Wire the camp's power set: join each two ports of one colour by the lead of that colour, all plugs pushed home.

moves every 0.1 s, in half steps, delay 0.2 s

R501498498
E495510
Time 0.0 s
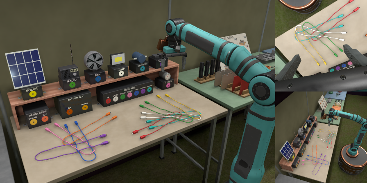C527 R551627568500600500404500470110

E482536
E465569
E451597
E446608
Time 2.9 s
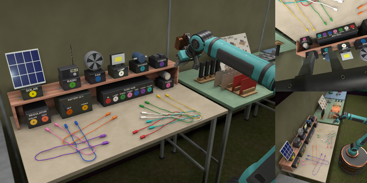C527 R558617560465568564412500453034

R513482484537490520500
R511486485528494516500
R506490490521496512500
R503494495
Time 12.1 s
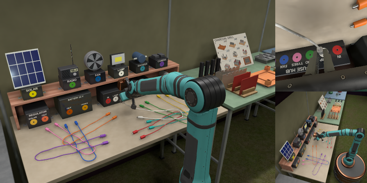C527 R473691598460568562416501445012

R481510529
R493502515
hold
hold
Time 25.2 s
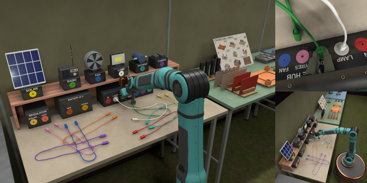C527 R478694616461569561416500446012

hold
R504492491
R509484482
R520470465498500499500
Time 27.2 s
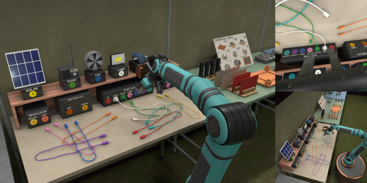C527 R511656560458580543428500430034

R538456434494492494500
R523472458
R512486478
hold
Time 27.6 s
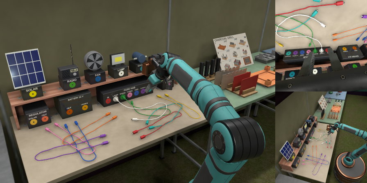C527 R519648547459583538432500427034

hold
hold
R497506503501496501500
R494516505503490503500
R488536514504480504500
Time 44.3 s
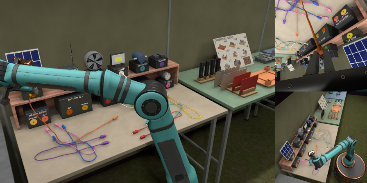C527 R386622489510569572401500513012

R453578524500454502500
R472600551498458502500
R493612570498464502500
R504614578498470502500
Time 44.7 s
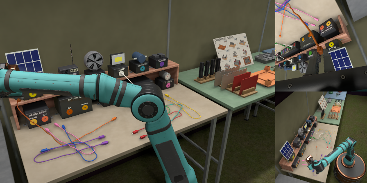C527 R374630487491568572401501487012

R513612583500474502500
R519610584499478502500
R523610584500480500500
R524606584500480500500
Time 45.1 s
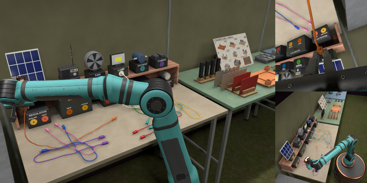C527 R373650500478569569405500469012

R522604585500482500500
R520598584500484500500
R515592581500486500500
R512588578500486500500
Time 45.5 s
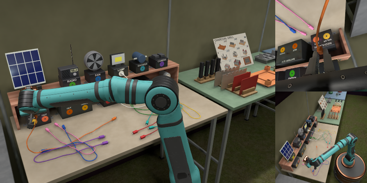C527 R376668514470569566409500459012

R507582577500486500500
R503574578500488500500
R493564576500490500500
R484552574
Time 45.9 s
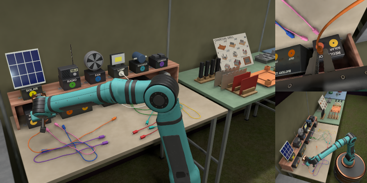C527 R378684528465569563413500452012

R480536562
R480522546
R486508527
hold
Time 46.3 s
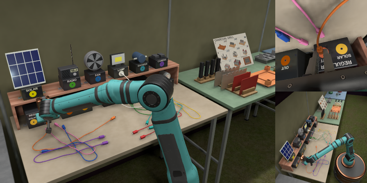C527 R374693541463569562414500449012

hold
hold
hold
R497498505499498502500
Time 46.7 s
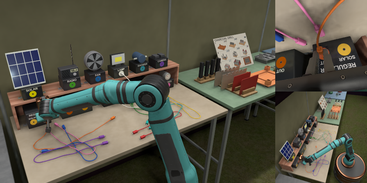C527 R373694543463569562414500449012

R490498513499496502500
R487498518
R489498519
R488496519
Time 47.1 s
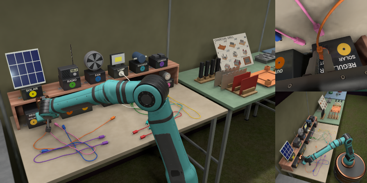C527 R372694544462569561415500447012

R487496520502500501500
R485498524505500503500
R483502527507500504500
R485502524
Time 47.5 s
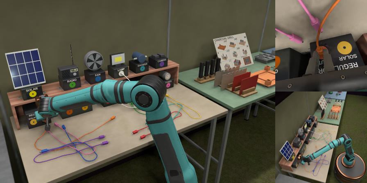C527 R370694547462569561415500447012

R485502524509500505500
hold
R487502520
R492500514504500505500
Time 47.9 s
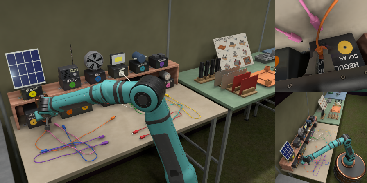C527 R370694548462569562415501447012

R497498505501500503500
R500498500
R504496498499500502500
hold
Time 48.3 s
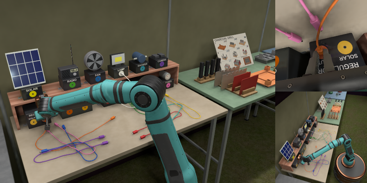C527 R370694548462569561415500447012

R504496498500500500500
hold
hold
R503496499500500500516
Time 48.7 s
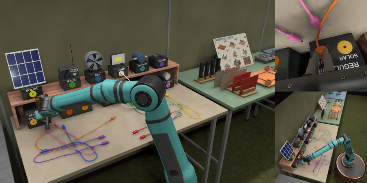C527 R370694548462569561415500447012

hold
hold
hold
R504496498
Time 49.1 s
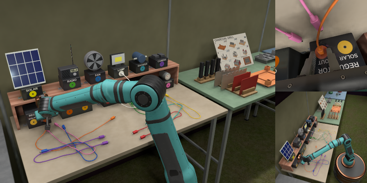C527 R370694547462569561415500447028

R509490489
R517480477
R533464462500502500500
R549450452
R563440447498506499500
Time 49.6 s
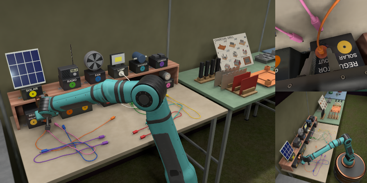C527 R372692544462569561415500447028

R573436451497508498506
R581436451495510497500
R586432453495510497500
R591432453495510497500
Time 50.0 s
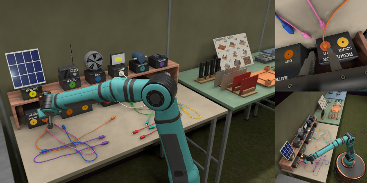C527 R382683537464570562413500450034

R595432456493512496500
R598430457493512496500
R601428455493514496500
R604426455493514497500
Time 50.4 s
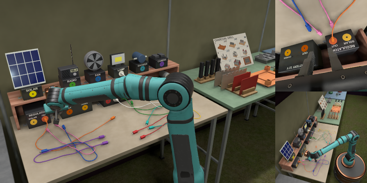C527 R399670529470573561410500456034

R607426455493514497500
R609426456493514497500
R611426457491516496500
R611424458491516496500
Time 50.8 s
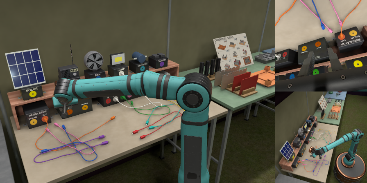C527 R416658521476576560407499463034

R611424458491516497500
R612424456492516497500
R611424455492516498500
R606426458492514498500
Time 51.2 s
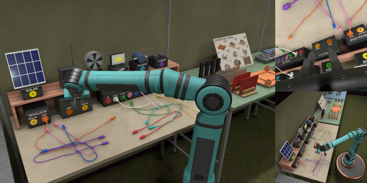C527 R435646514483580558404499472034

R597432461493514496500
R577446469495510497500
R556462478497508497500
R531480486
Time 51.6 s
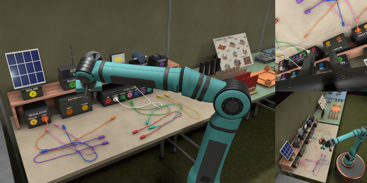C527 R451635507488582556402499480034

R514490493498502500500
R505496497
hold
hold
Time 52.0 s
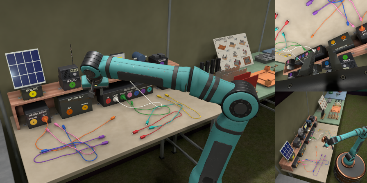C527 R455632506489583555402500481034

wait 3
R501498496
hold
hold
R502498498
